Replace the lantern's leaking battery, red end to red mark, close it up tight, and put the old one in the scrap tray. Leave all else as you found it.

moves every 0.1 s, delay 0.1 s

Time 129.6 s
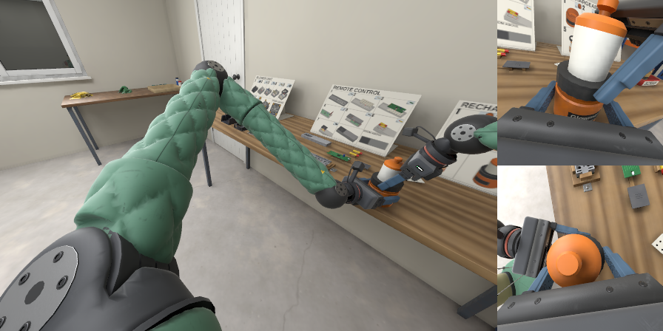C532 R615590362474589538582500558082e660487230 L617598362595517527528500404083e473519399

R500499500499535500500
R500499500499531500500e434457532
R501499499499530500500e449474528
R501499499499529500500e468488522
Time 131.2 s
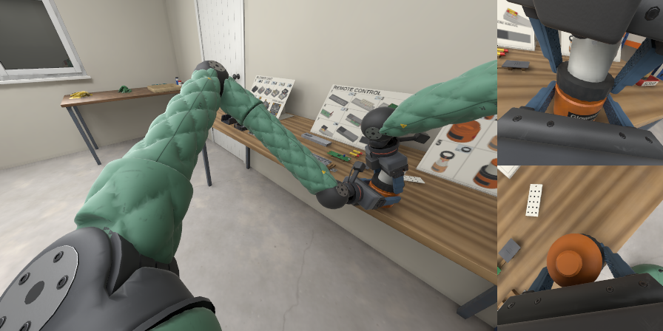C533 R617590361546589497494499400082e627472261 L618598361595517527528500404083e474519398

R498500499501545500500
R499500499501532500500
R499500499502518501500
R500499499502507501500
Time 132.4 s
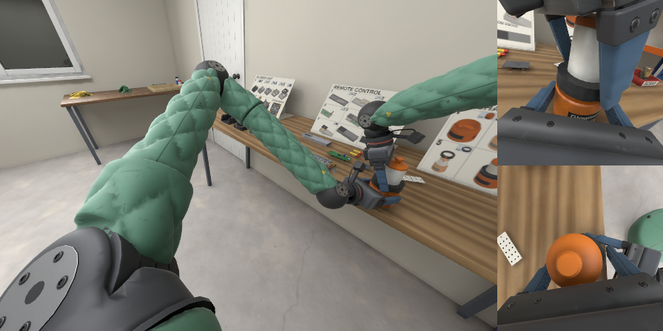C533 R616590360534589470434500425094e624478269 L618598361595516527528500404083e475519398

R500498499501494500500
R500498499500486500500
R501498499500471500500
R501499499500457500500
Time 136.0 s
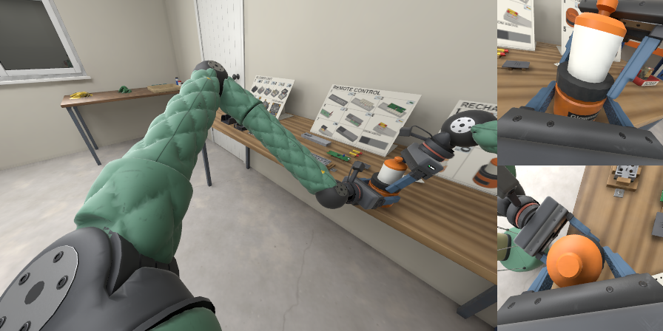C533 R615590361460589522547500588083e677527231 L618598362595517527528500404083e474519398

R500499500500542500500e492465491
R500499500500541500500
R500499500500540500500
R500499499500539500500e477456511
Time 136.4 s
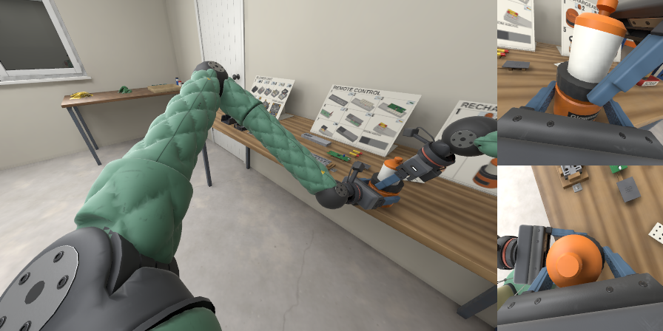C533 R615590362482589542591499540083e672507226 L618598362595516527528500404083e474519398

R500499499499538500500
R500499499499538500500e470459521
R500499499500539501500
R500499499500540501500e473477527
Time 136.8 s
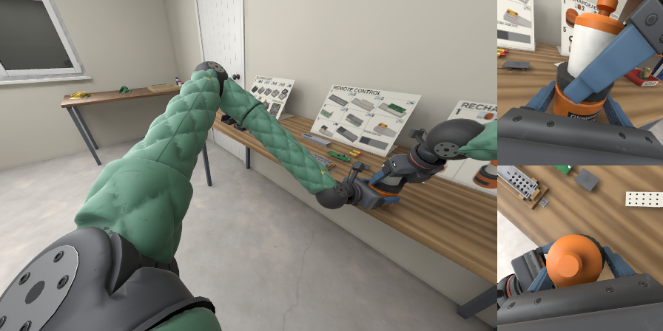C533 R616590362503589546600500494083e663492230 L618598362595516527528500404083e474520398

R500499498499542501500e481492530
R500499498500545501500
R501499498500549501500
R500499499500551501500e467491543
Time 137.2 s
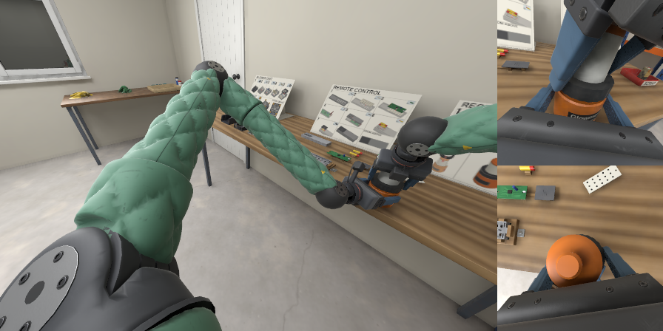C533 R616590361529589536578500438083e652483239 L618598361595516527527500404083e474519398

R500499499500551501500
R500500498501553501500
R500500498501552500500e473503540
R500499498501552500500
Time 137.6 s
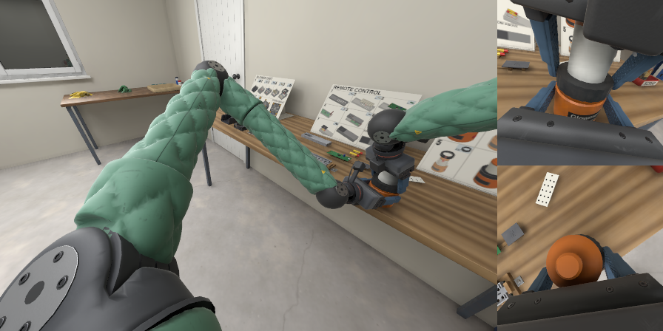C533 R617590361545589503508499400083e636478258 L618598361595516527527500404083e474519398

R499499498501552500500
R499499498501547500500
R499499498501541500500e489513523
R499499499501528500500
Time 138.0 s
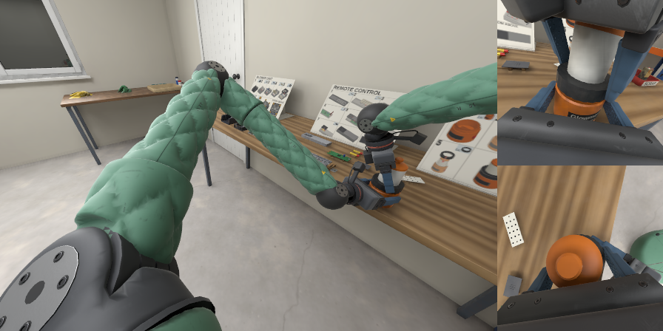C533 R617591360539589476450499413083e631480266 L618598361595516527528500404083e475519398

R499499499501515500500
R499499499501505500500
hold
hold
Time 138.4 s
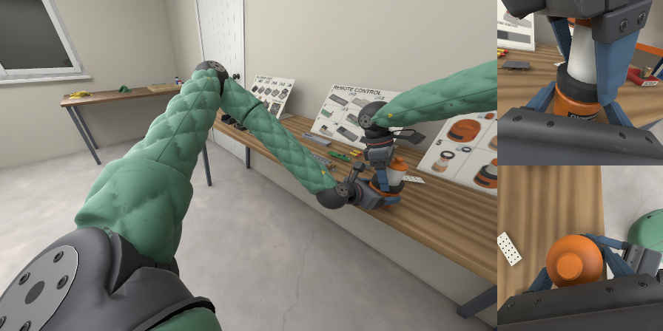C533 R617590360534589469434500425083e629481269 L618598361595516527528500404083e474519398

R499499500501500500514
R499499500501500500511
hold
hold
R500498498500499500500
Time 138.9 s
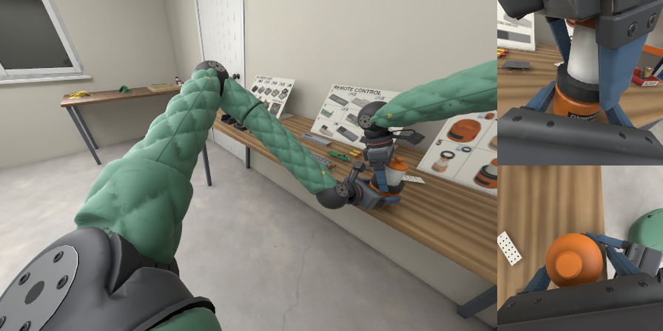C533 R616591360534589470434500425094e629481269 L618598361595516527528500404083e475519398

R500498498500494500500
R500499499500486500500
R500499499501471500500
R501498499501457500500
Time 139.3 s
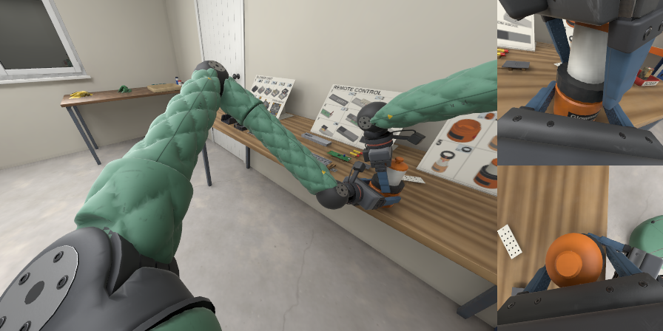C533 R616591361538589475445500417094e629481268 L618598361595516527528500404083e475519398

R501498499500448500500
R500498500500445500500e524502475
R500499500500444500500
R499498500501444500500e534511467
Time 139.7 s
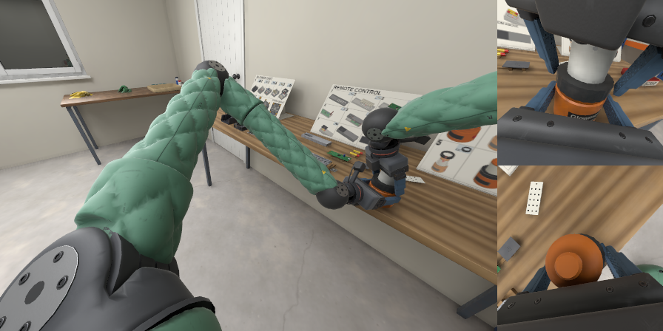C533 R617590361544589511524500403094e639478254 L618598361595516528528500404083e475519398

R499499500501444500500
R500499499500444500500e542523463
R500499499500448500500
R499499499500452501500e537531471
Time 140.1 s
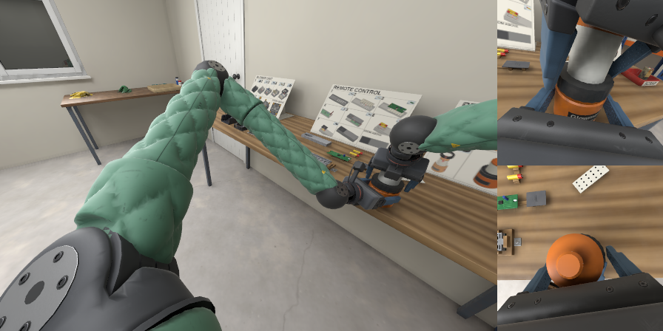C533 R616590361524589538585499448094e654485239 L618598361595517527528500404083e474519398

R499499500500456501500
R499498500501460501500
R500499499501461500500
R500499499501461500500e527544488
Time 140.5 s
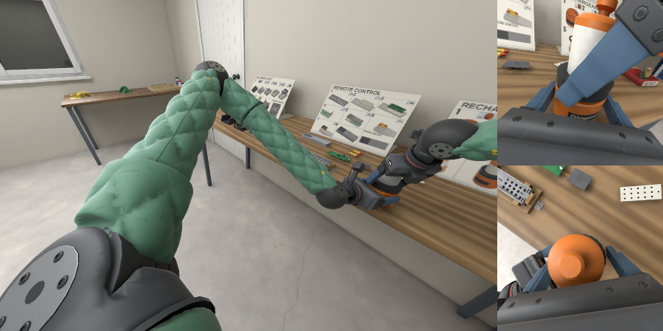C533 R615591362501589545600500498094e664494231 L618598361595516527528500404083e474519398

R499499499500462501500
R499499499500462501500
R499499498500461500500
R499499498500459500500
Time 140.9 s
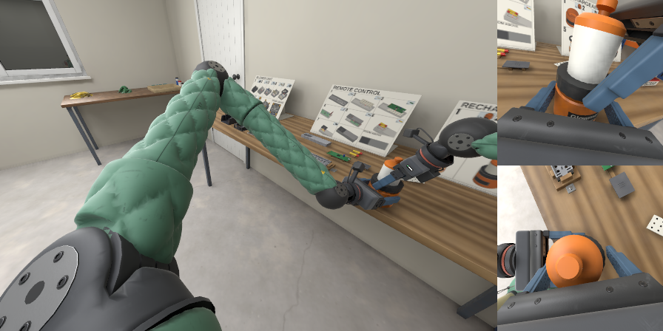C533 R615591362477589539587500550094e673511226 L618598362595517527528500404083e474519398

R499499498500458500500e508542516
R499499499500458500500
R499498499501460500500
R498499499500471500500
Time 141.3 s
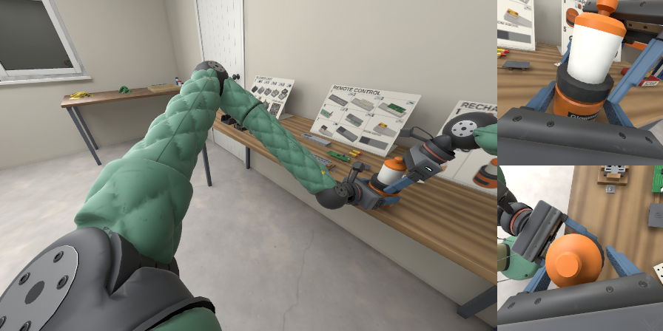C533 R615591361458589517538500592094e677529232 L618598361595517528528500404083e474519398

R499499498500485500460
R499498498500495500460
R500498499500499500460
R500498499500500500460
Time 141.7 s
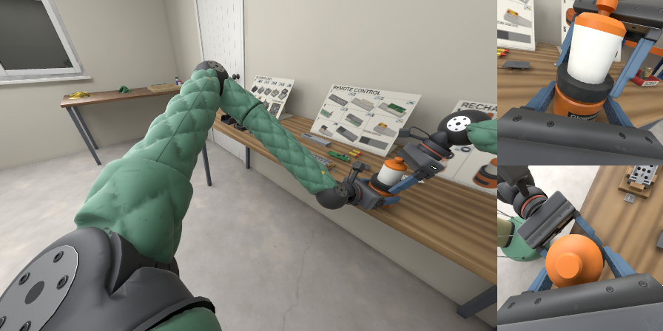C533 R615591361456589511525500597083e677532234 L618598361595517528528500404083e474519398

R500498499500500500490
R500498499501503500490
R500498499500507500490
R500498500500517500500e500493495
R500498500500527500500
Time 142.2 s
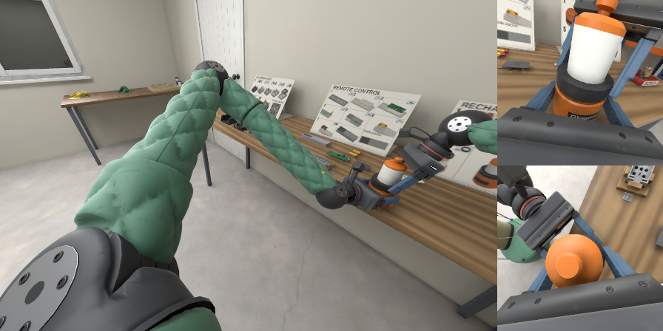C533 R615591361457589513529500596083e677531233 L618598361595517527528500404083e474519398

R500498500500536500500
R500498499500541500500e495470489
R500498499500542500500
R500498499500541500500
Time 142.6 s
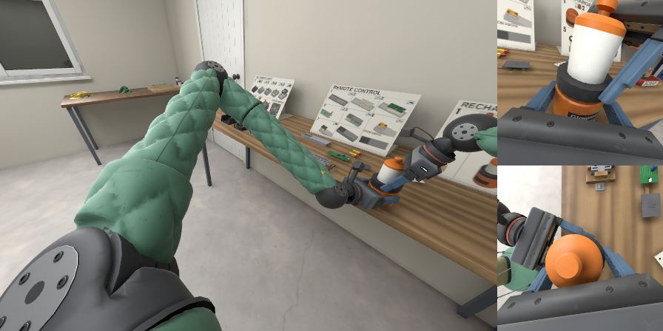C533 R615591362467589532569500572083e676521227 L617598362595516527528500404083e473519398

R500498499500539500500e482459506
R501498499500538500500
R501498499500538500500
R501499499499538500500
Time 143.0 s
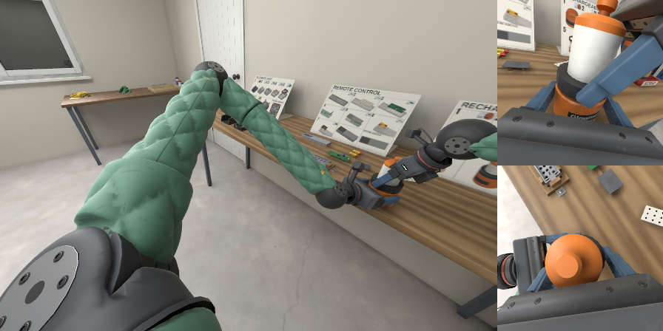C533 R616591362492589545599500517083e667498228 L618598361595516527528500404083e474520398

R501499499499540500500e470466527
R500499499499541500500e479484528
R500499498499545500500e481494533
R501499498500549500500
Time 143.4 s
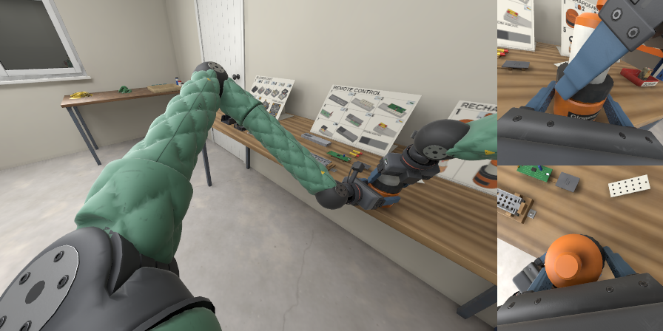C533 R616591362517589542592500461083e657488237 L618598361595516527528499404083e474520398

R501499498500551500500
R500499498500552500500e466490544
R500499498500551500500
R500499498500551500500
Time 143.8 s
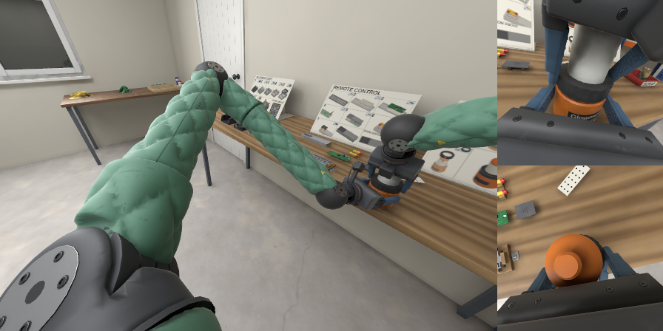C533 R617591361539589523551500414083e647483248 L618598361595516527527499404083e474520398

R500499498501552500500e474505539
R499499498501552500500
R499499498501549500500
R499499499501544500500
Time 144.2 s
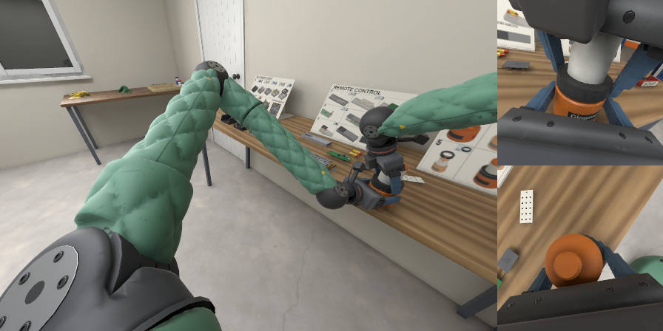C533 R617591361545589491481499402083e636482262 L618598361595516527528500404083e474519398

R499499499501534500500
R498499499501523500500
R498499499501512500500
hold
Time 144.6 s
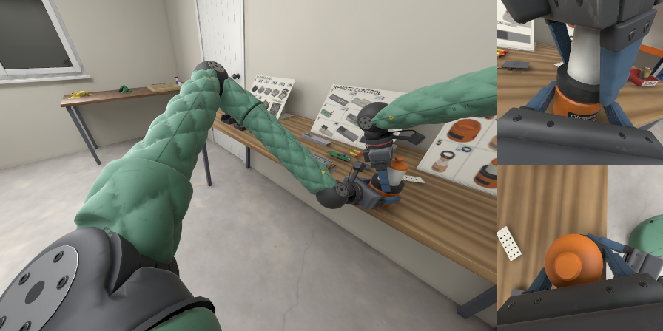C533 R617591360536589471438499422083e633485268 L618598361595516526527500404083e474519398

hold
R499498499501502501517 L500499498500498501527
hold
hold
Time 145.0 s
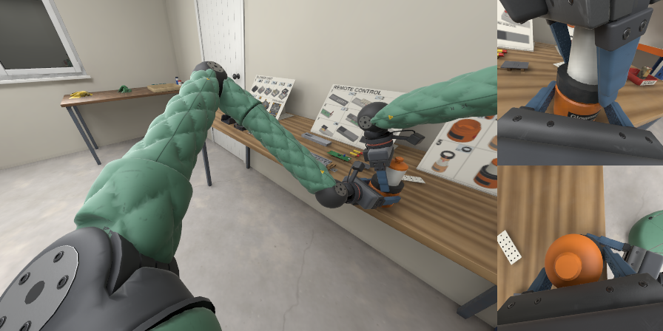C533 R617591360535589470435500424083e633485268 L618598361595516526526500403083e474519398

hold
L500498499
R500495499 L498497499
R500489499 L495495498
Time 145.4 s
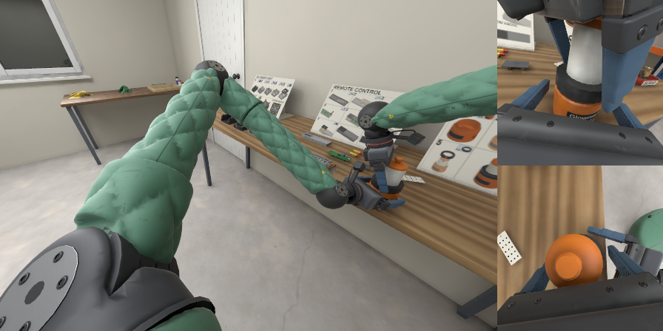C533 R616591360534589470434500425100e633485268 L618598361595517527527500404110e474519398

R500474498e495493499 L488491496
R499457498 L481486493
R499443498 L475482491
R500438498 L472481491
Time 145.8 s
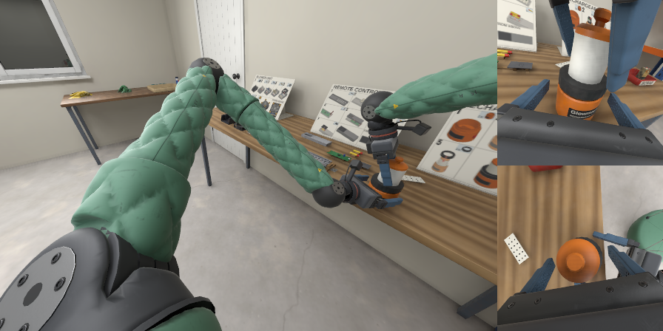C533 R616581360534589470434500425100e631480265 L613595360595517527528500404110e470517397

R501444498 L475483492
R501457499 L481487494
R501476499 L490493496
R501489499 L496496498
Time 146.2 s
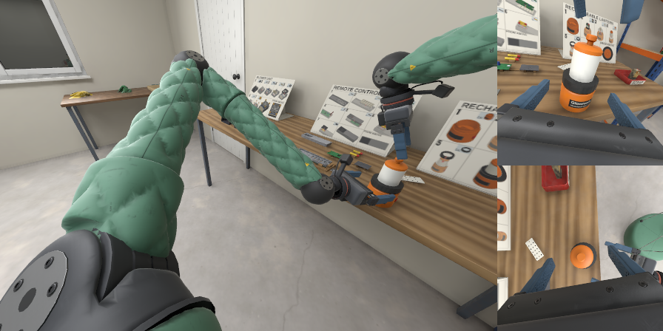C533 R617560360534589470434500425100e629472259 L604589357595517527528500404110e460513396

hold
hold
hold
hold
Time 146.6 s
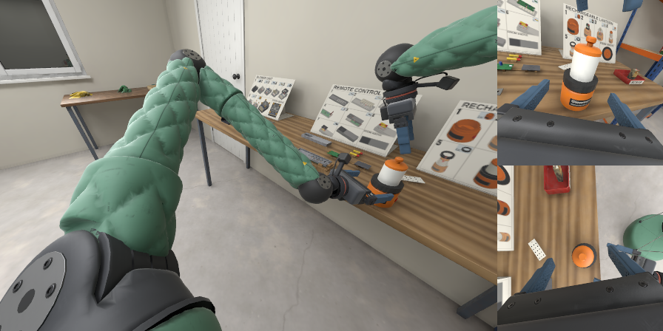C533 R617557360534589470434500425100e628471258 L602588357595517527528500404110e458512396

hold
hold
hold
hold
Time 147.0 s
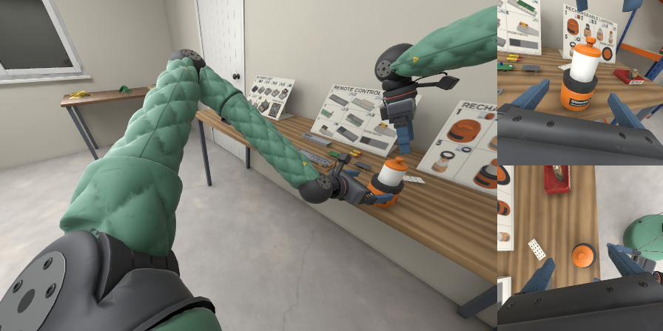C533 R617557360534589470434500425100e628471258 L602588357595517527528500404110e459512396

hold
hold
hold
hold
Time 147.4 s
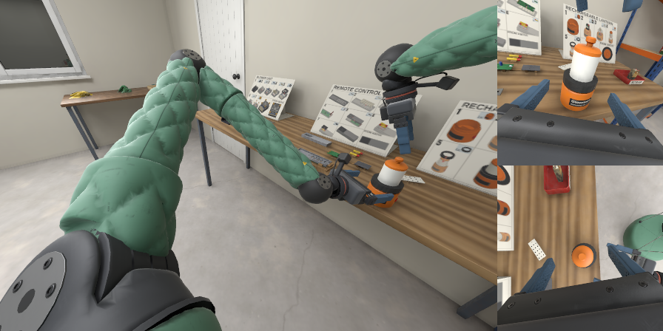C533 R617557360534589470434500425100e628471258 L602588357595517527528500404110e458512396

done
